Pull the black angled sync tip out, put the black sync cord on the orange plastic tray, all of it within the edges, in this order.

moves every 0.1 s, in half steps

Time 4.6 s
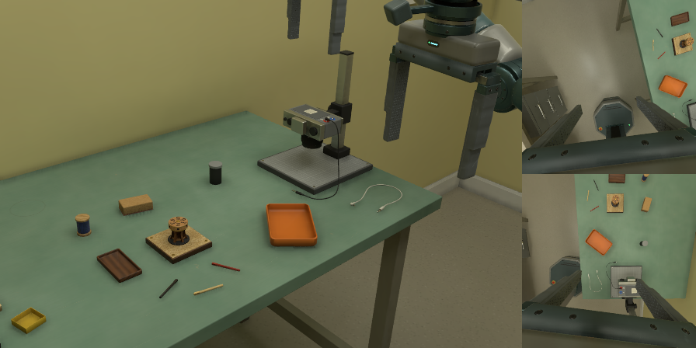C527 R534576554500600500446500584128e586531619 L565583435500600500446500584128e640530397

R504498499500500500491 L504498499
R507502506500508500500
R511508518500522500486
R519516535500540500500
R525524549500556500484
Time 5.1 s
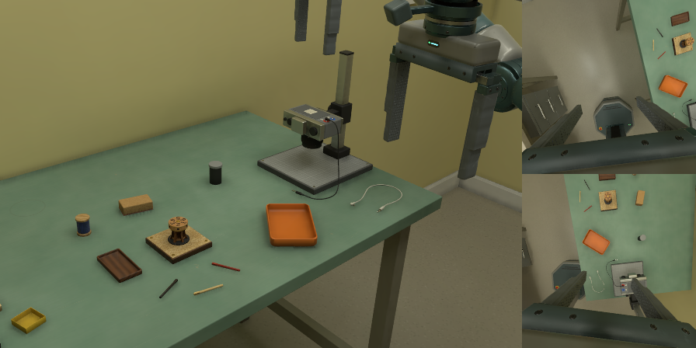C527 R536578558500600500459500591091e587533621 L565583435500600500446500584128e640530397

R529530557500564500500e530528547
R528530561500568500485e546512541
R530530561502570501500e551508540
R530530561502572501485e549514540
R531532557502572501500e540524539 L502498499
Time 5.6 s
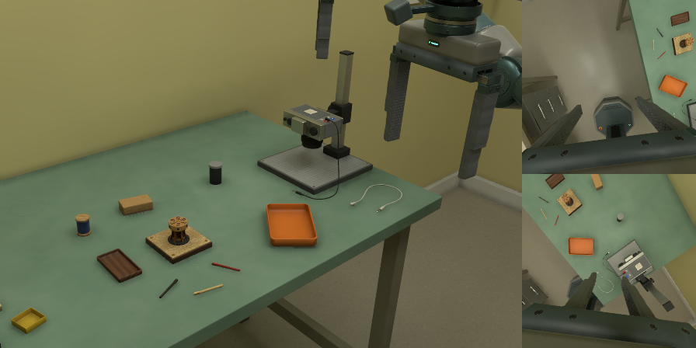C527 R541585570499600500505500600059e597538632 L565583435500600500446500584128e640530397

R527534556500570500486e537526536
R524536551501568498500
R522538544501568498490
R523556542502560499500
R524580545502546501492e534536533
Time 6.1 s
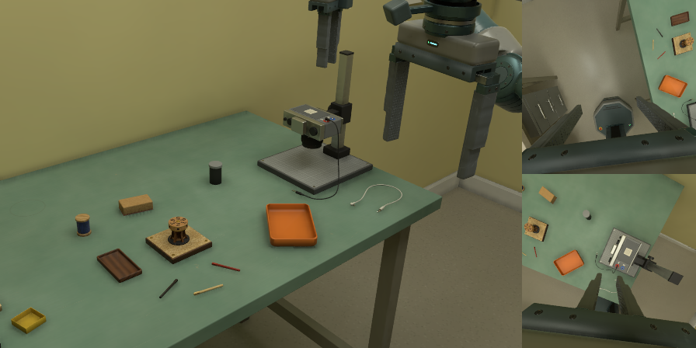C527 R546596582500600500557500582027e605543639 L565583435500600500446500584128e640530397

R522602544502534501500e533546537
R518614537500528500495e528542531
R513604525500524500500
R512584516500518500500
R510554509502512501500
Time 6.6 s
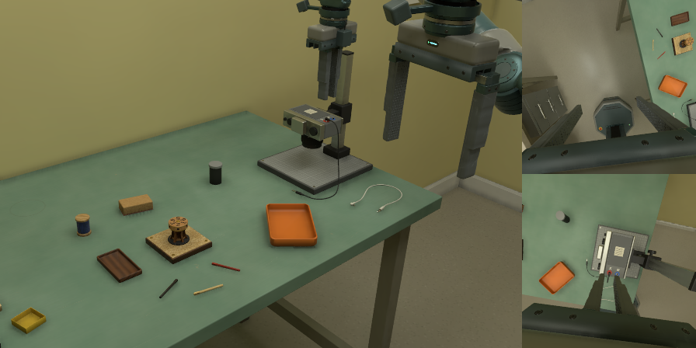C527 R549617588500600500571500570022e612551646 L565583435500600500446500584128e640530397

hold
hold
R502498501
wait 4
R505496497
hold
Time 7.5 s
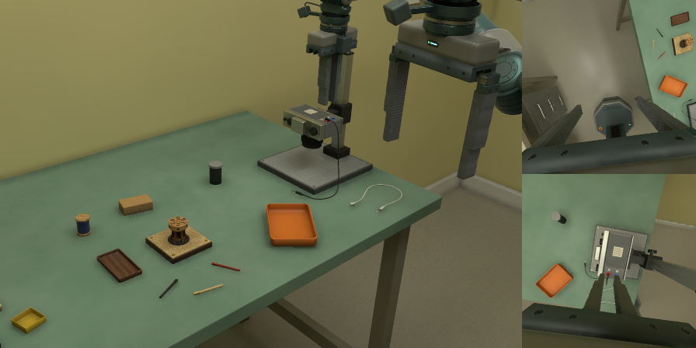C527 R549620589500600500573500569022e612551646 L565583435500600500446500584128e640530397

hold
hold
hold
R505514497500502500500
R506530493500504500500
R506544493
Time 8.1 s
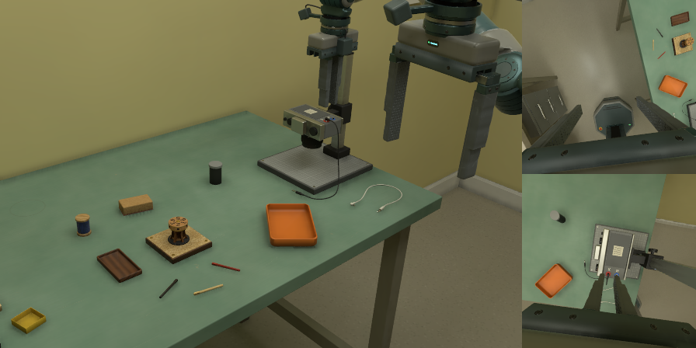C527 R550622588500600500573500568022e612552646 L565583435500600500446500584128e640530397

R506544493
R505538497499502502500
R505530497
R504518499
R502506499500500500500
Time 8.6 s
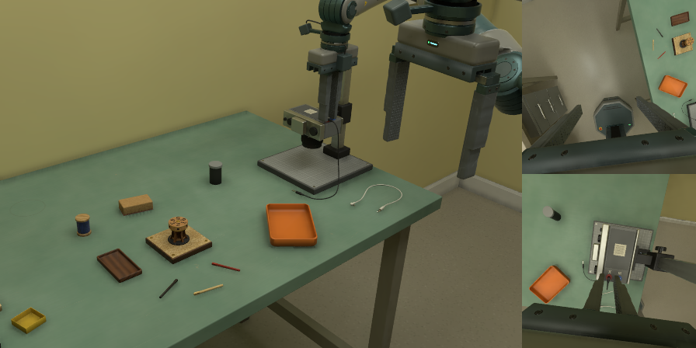C527 R550630588500600500574500567022e611554647 L565583435500600500446500584128e640530397

R502500499
hold
hold
R504498501500500500478
hold
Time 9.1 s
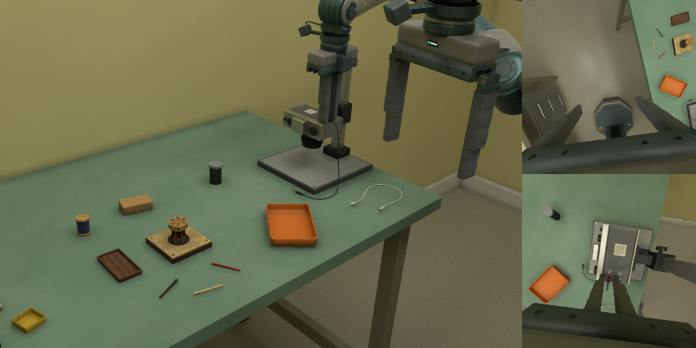C527 R550631587500600500574500567020e611554647 L565583435500600500446500584128e640530397

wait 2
R502494501
R502488501
R502476501 L504498499
R502464501
R502462499
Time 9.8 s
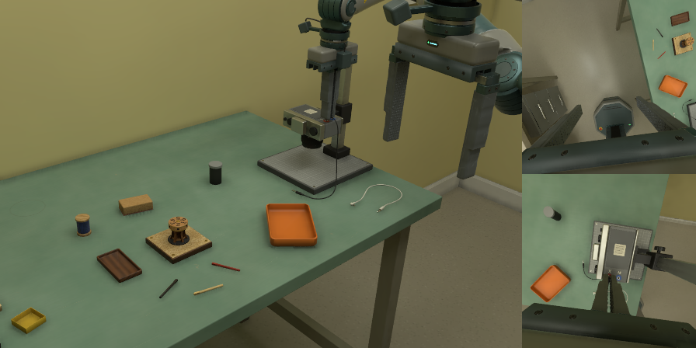C527 R550628588500600500574500567006e611553646 L565583435500600500446500584128e640530397

hold
R502490499
hold
hold
hold
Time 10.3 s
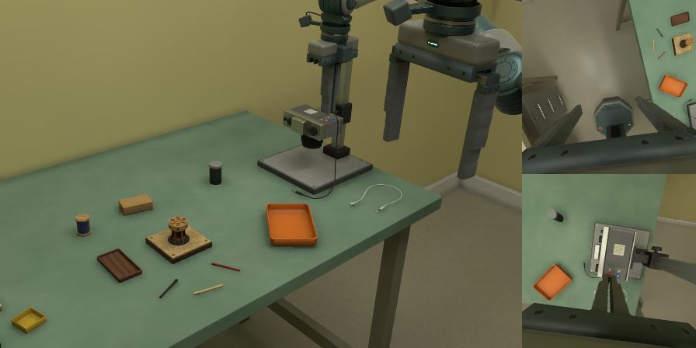C527 R550625588500600500574500567006e611553646 L565583435500600500446500584128e640530397

hold
hold
hold
hold
hold
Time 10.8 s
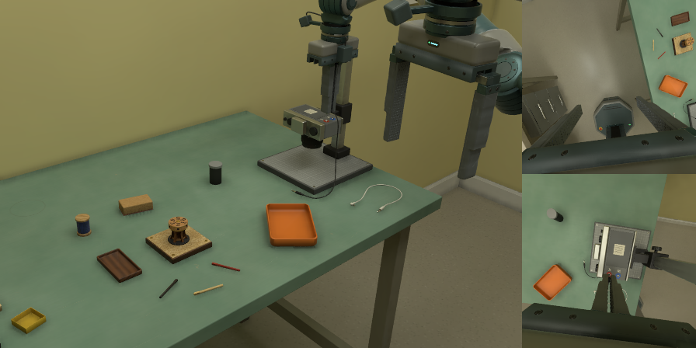C527 R550625587500600500574500567006e611553646 L565583435500600500446500584128e640530397

hold
hold
R498472491
R493444483
R484410470e468484482
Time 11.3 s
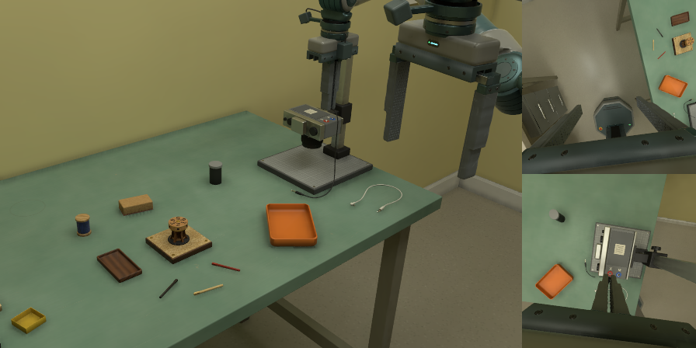C527 R549622586500600500574500567006e610552646 L565583435500600500446500584128e640530397

R479390465e461472471
R477378460e459456463
R475374457e464440454
R472378448e466422440
R469388436500498500500e467414429
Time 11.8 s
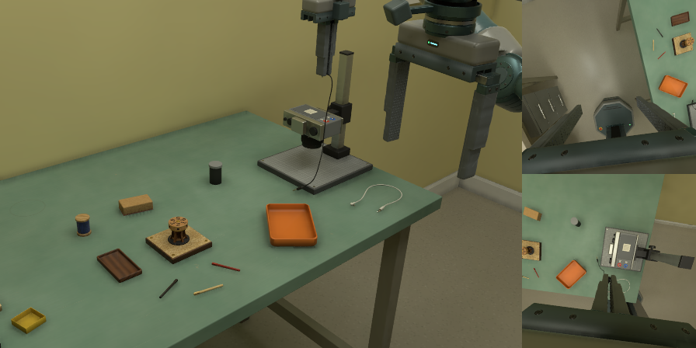C527 R544597578500600501574500567006e603541637 L565583435500600500446500584128e640530397

R463412420500486500500e457420420
R461438407498470501500e449434420
R457468399498460501500
R458486396498458501500
R459496394498460501500
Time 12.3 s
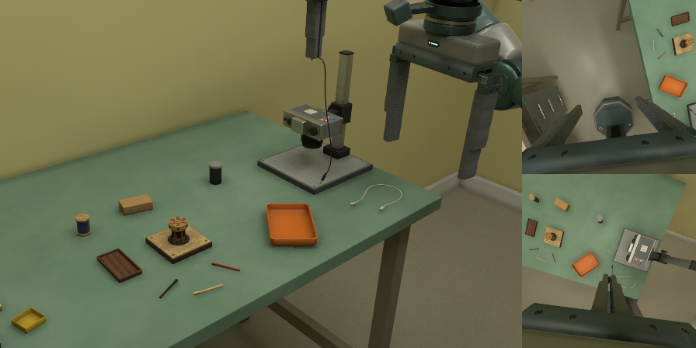C527 R535584559501600501560499580006e593527620 L565583435500600500446500584128e640530397

R459498392498462501500
R459498392498462501500
R459498394498460501500
R459498394498460501500
R459500394498460501500
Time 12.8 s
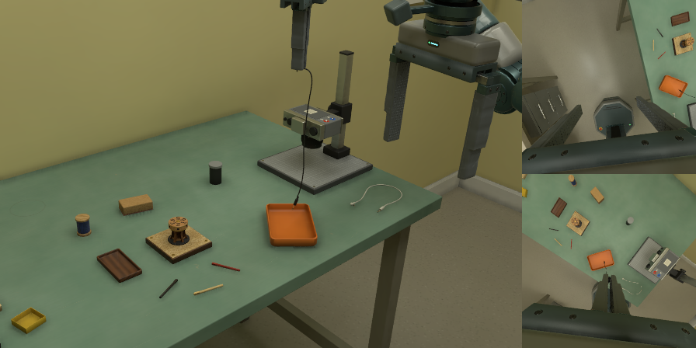C527 R525584536501600500534499594006e580520601 L565583435500600500446500584128e640530397

R459500394499460502500e434506407
R460500396499462502500e435514410
R465500408499466502500e440524423
R473498429498474501500e449524439
R486498456498484501500e467520463
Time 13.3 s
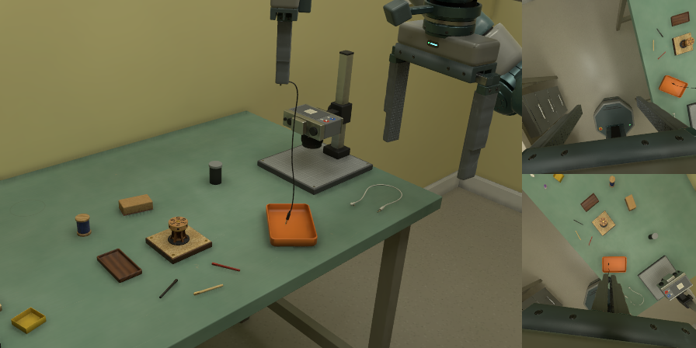C527 R517584515500600501508499600006e568523583 L565584434500600500446500584128e640530397

Re482512482
hold
hold
hold
hold
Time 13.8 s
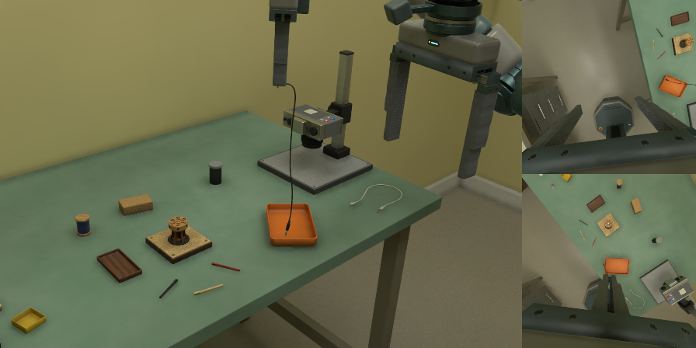C527 R516584513500600500505500600006e566524582 L565583435500600500446500584128e640530397

hold
hold
hold
hold
hold
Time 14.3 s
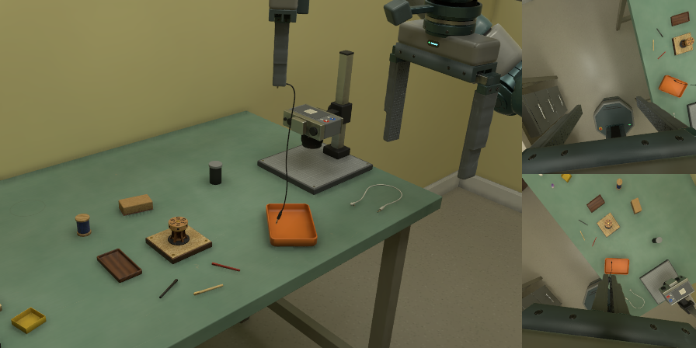C527 R516584513500600500505500600006e566524582 L565583435500600500446500584128e640530397

hold
hold
hold
hold
hold
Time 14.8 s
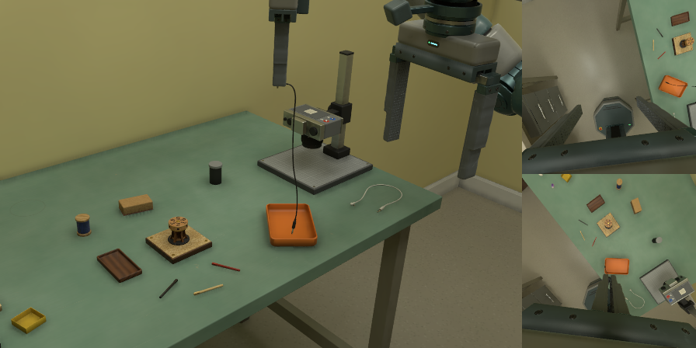C527 R516584513500600500505500600006e566524582 L565583435500600500446500584128e640530397

hold
hold
hold
hold
hold
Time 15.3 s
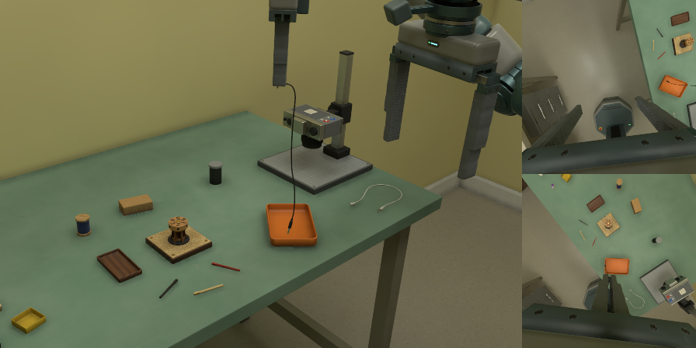C527 R516584513500600500505500600006e566524582 L565583435500600500446500584128e640530397

hold
hold
hold
hold
hold
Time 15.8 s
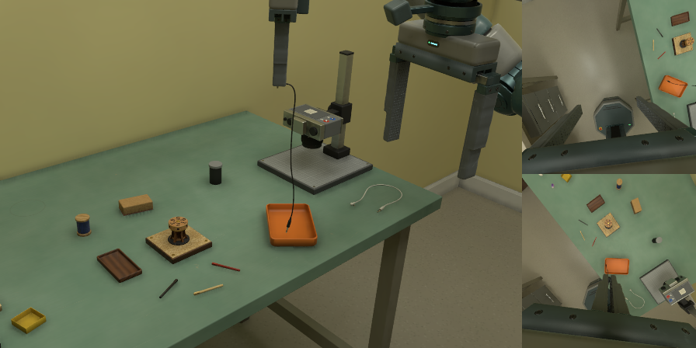C527 R516584513500600500505500600006e566524582 L565583435500600500446500584128e640530397

hold
hold
hold
hold
hold
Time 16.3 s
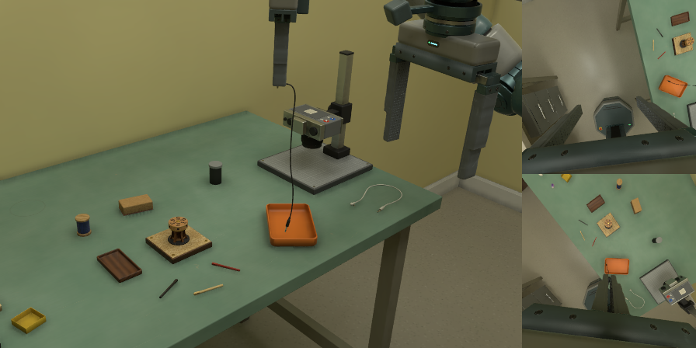C527 R516584513500600500505500600006e566524582 L565583435500600500446500584128e640530397

hold
hold
hold
hold
R502500499
R498518499
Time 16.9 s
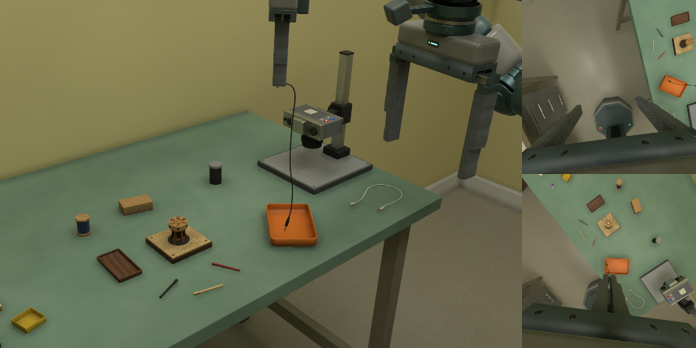C527 R516584513500600500505500600006e566524582 L565583435500600500446500584128e640530397

R496540501
R496560501
R499570496
R507582490
R518592482500498500500
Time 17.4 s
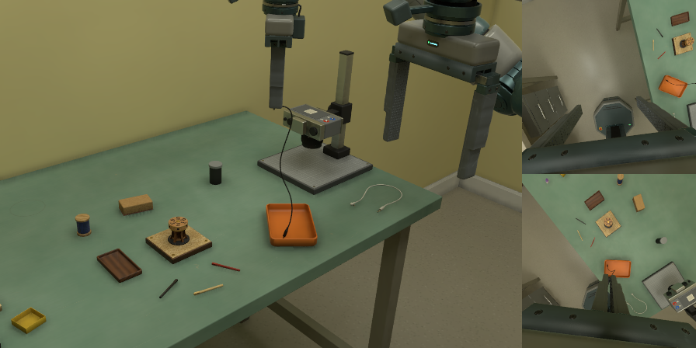C527 R515597512500600500505500600006e564528583 L565583435500600500446500584128e640530397

R521600479500494500500
R521604479500486500500
R517604478500476500500
R515606479498466499500
R513604479498462499500
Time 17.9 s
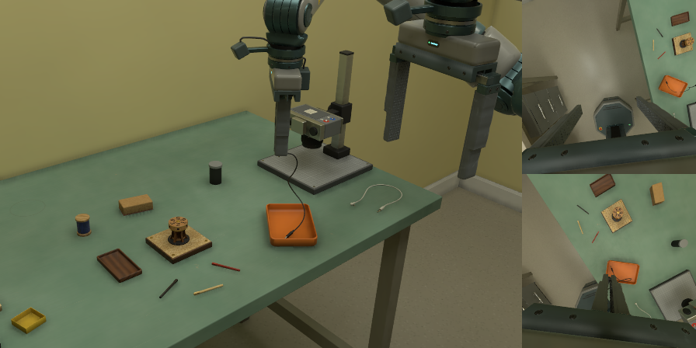C527 R518620508500600501492499600006e558535581 L565583435500600500446500584128e640530397

R513604479498460501500
R513596479499462502500e465548479
R515590477499464502500
R515582477500466500500
R515578477500466500500
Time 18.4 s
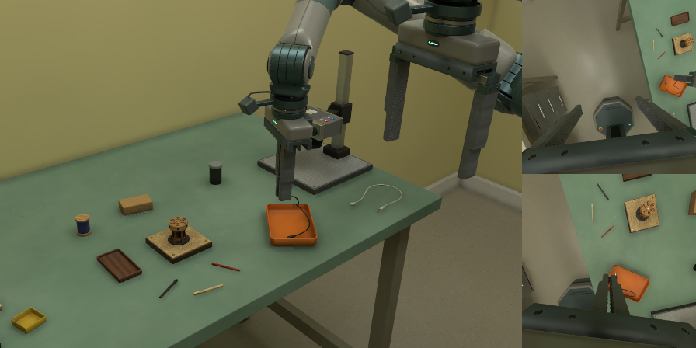C527 R520642503500600500464500593006e551544577 L565583435500600500446500584128e640530397

R515576477500468500500
R515574477499466502500
R520572483498466499500
R522566496498464499500
R528548525498466499500
